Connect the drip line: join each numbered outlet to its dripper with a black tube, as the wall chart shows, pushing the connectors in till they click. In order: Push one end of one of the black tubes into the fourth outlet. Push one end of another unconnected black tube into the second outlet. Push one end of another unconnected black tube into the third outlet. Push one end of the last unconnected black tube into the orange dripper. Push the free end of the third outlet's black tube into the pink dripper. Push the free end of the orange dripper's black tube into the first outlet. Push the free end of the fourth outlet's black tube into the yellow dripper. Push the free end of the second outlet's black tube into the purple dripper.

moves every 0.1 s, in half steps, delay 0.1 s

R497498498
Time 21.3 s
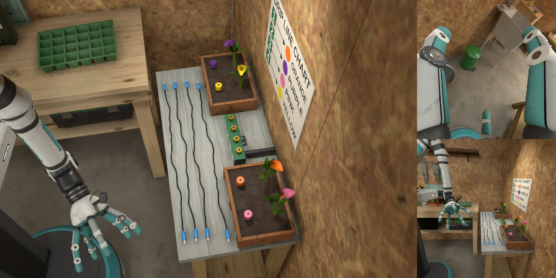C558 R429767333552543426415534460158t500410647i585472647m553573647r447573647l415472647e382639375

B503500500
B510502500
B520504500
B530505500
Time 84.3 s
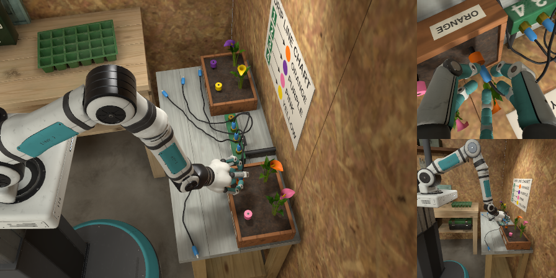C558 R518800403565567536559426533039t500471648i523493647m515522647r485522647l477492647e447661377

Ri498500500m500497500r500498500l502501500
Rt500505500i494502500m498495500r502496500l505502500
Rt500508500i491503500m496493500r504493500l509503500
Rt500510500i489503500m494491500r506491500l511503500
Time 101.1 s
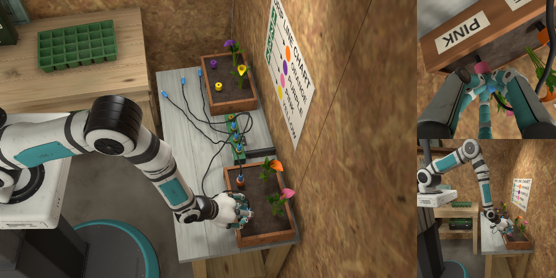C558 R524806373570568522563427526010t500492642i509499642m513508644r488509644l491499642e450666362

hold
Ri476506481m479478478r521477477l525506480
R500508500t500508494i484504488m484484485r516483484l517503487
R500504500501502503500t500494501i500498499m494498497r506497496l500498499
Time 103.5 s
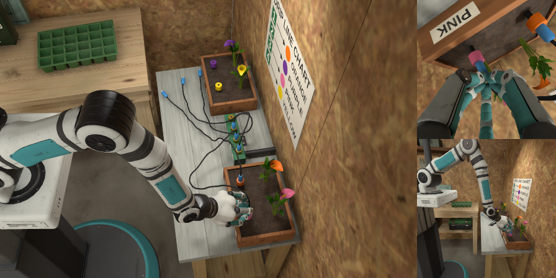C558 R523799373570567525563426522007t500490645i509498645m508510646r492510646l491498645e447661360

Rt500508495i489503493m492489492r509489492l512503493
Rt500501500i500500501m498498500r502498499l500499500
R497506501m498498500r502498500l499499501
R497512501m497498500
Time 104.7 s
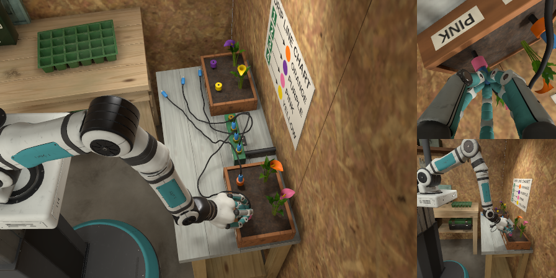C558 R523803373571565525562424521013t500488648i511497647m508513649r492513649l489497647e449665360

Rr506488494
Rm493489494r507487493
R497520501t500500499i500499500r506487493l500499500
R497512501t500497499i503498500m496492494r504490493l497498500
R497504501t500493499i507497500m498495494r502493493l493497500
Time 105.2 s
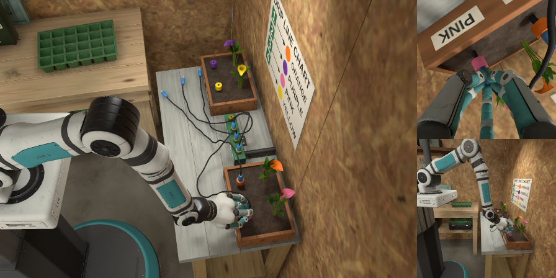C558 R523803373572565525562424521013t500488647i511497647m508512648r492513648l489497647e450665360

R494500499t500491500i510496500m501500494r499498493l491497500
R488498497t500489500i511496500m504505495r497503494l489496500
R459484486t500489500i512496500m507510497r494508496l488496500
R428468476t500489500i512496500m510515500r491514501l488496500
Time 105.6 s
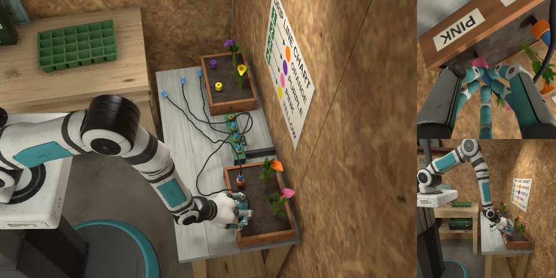C558 R522803373570567525563426522020t500477647i521493646m510512642r490512641l480493647e449664360

R425442491t500491500i510497500m509514503r492514505l490497500
R443420516m506509504
R456414544501506506500m503504504r497505504
R457420561504514512500
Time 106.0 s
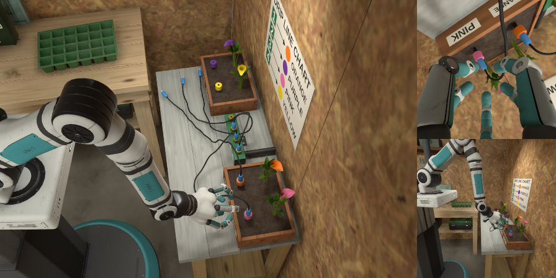C558 R508789373570567524564426521050t500467647i531490646m520527645r481526645l469490647e440651359

R458430575505516515500
R455442583507514516500
R457452588508510517500
R457460591510510518500
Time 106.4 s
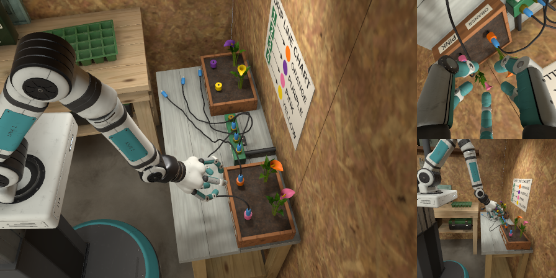C558 R498776390564574519574433511052t500466647i532490646m520527646r480527647l468490647e424635372

R461466593510510518500
R461472596511508516500
R462478599513508517500
R461484601513508520500
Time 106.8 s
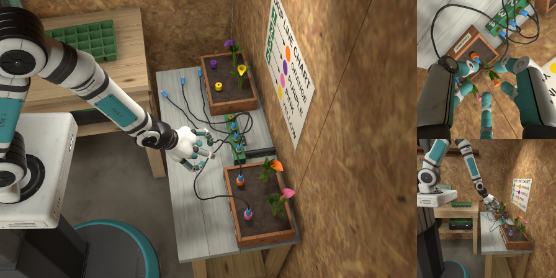C558 R490769411556580521582443500051t500466647i532490646m520527646r480527647l468490647e411629381

R458492617515510526500
R451498639518514532500
R449502650518516535500
R454508638516516536500
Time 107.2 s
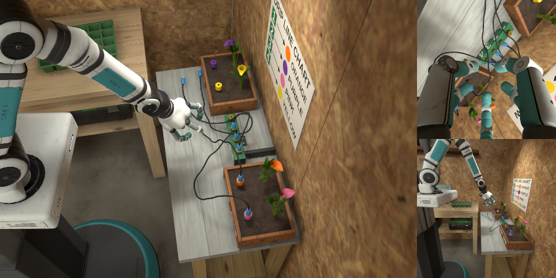C558 R480768437541588526591462486051t500466647i532490646m520527646r480527647l468490647e407628389

R459514626514516535500
R463520616514516535500
R465526613514516537500
R467534609513518539500
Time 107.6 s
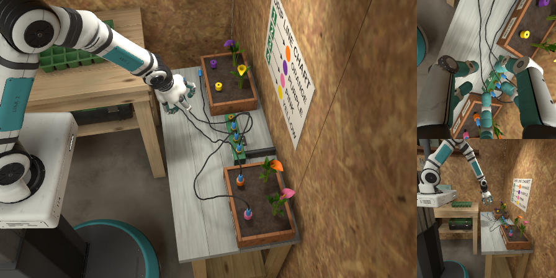C558 R470773464520593530595488472051t500466647i532490646m520527646r480527647l468490647e409634401

R469544606513520539500
R473554601512522541500
R473562596513522543500
R476572588512524545500
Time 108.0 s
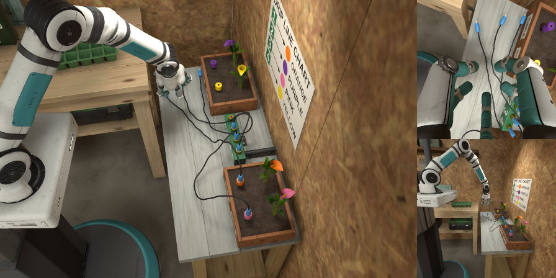C558 R463783488497593537588519458051t500466647i532490646m520527646r480527647l468490647e416646414

R477582582511526547500
R481592573512526550500
R485600559512526550500
R490604543511526547500
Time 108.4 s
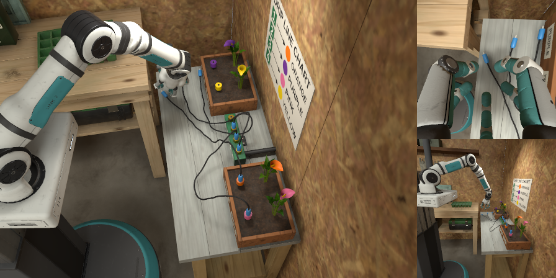C558 R457801506472585545566551445051t500466647i532490646m520527646r480527647l468490647e426668426

R492600528511524542500
R495564511507516526500
R501524498504508509500
hold
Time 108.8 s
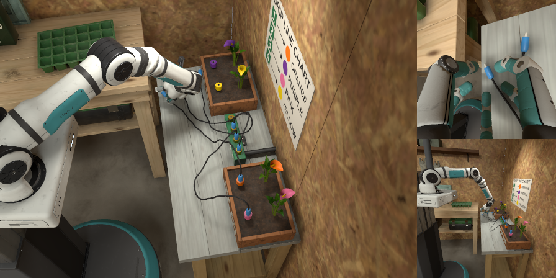C558 R455817513459573554543568441051t500466647i532490646m520527646r480527647l468490647e433693430

hold
hold
hold
hold
R499500497
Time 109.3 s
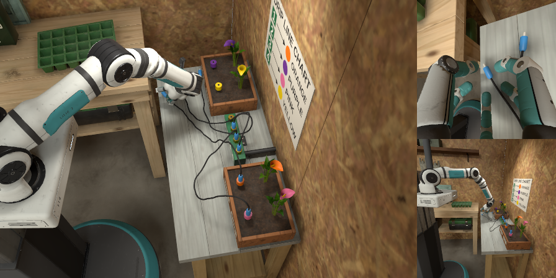C558 R455817512460573555543568441051t500466647i532490646m520527646r480527647l468490647e433694430

hold
hold
hold
R484514511
R469532523
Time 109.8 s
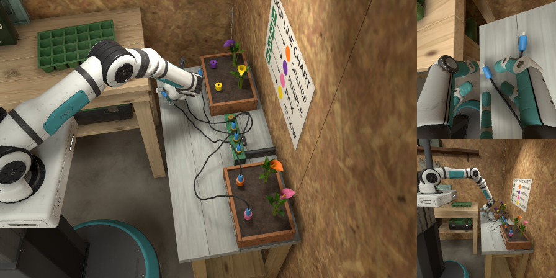C558 R455818512460573555543568441051t500466647i532490646m520527646r480527647l468490647e433694430

R461540528500502500500
R467536527
R477532514501502498500
R491524504t500502500i499500500m499499500r501498500l502501500
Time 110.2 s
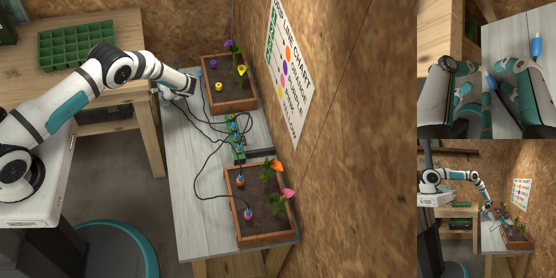C558 R449826518460573555542568440051t500466647i532490646m520527646r480527647l468490647e430701434

R498514499t500506500i496501500m497496500r504495500l505502500
R499508497t500509500i492502500m495494500r506494500l508503500
R497508498t500510500i490503500m494493501r507493500l511503500
R497508498t500511500i489504500m493493501r507493500l512503500
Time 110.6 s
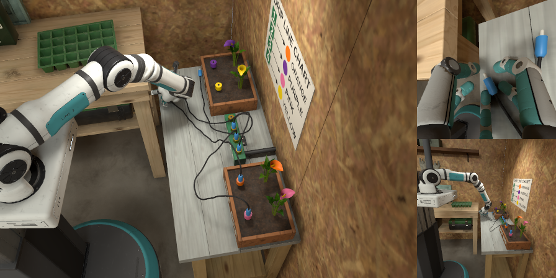C558 R448829519461573556542568440040t500472647i529490646m517522646r483521646l472491647e430705434

R497506498t500511500i489504500m493493501r507492501l512504500
R497506498t500506500i488504500m501504501r500503501l506502500
R497506498t500505500i495502500l506502499
R497508498t500504500i495502500m501508500l504501500
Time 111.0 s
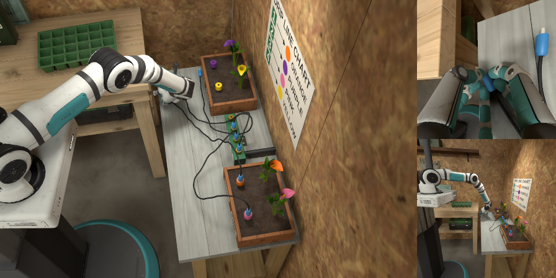C558 R448831519461573556542568440020t500484647i517494647m514513647r486513647l484495647e430706434

R498508496t500503498i497501497m494497499r507497498l506502497
R498510496t500506496i491503494m490492497r511492496l510503494
Rt500510493i486504490m487488493r514487492l515505489
Ri486504491m486490492r515488491l515505490
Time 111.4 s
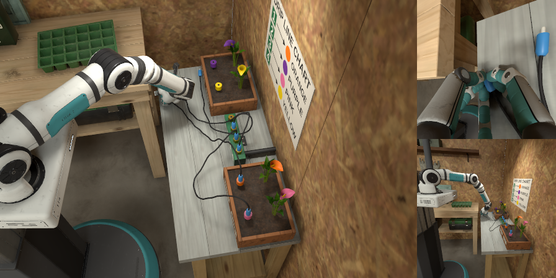C558 R448832519461573556542568440015t500488645i511496645m514510645r487510645l489496645e430707434

hold
Ri488505492l513505491
R495500497r514491491
R495488497
R498468496499498497500
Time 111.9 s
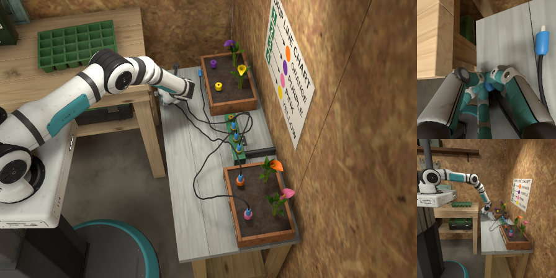C558 R448832519461573556542568440012t500489644i510496644m513508644r487508645l490496644e430707434

R507436488501496484500
R519414477500492469500
R531418465499486457500r514490491
R540434454495482447500
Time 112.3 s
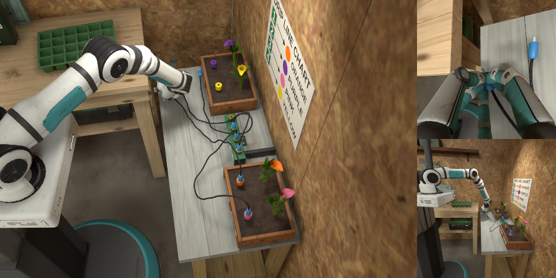C558 R450821517468577555552563442012t500490644i509497644m513509645r487508645l491497644e429692434

R549446448493482444500
R555454445491482443500
R560462441488480443500
R564466439484480446500
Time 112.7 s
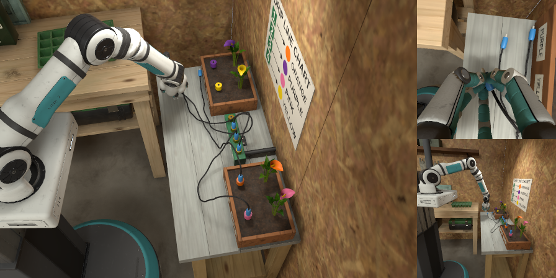C558 R461809506495587549579534449012t500490644i509497644m513509645r487508645l491497644e425672429

R568472441482480446500
R566478442480482450500
R550488454482486461500
R531494470487492475500
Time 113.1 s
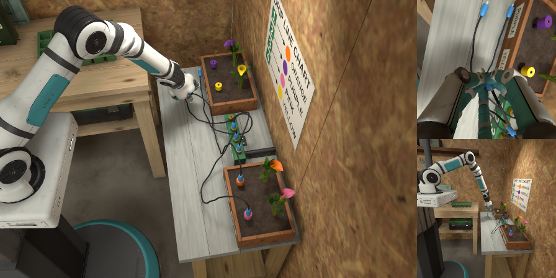C558 R477803494522589540591495460012t500490644i509497644m513509645r487508645l491497644e423664425

R515498483494496487500
hold
hold
hold
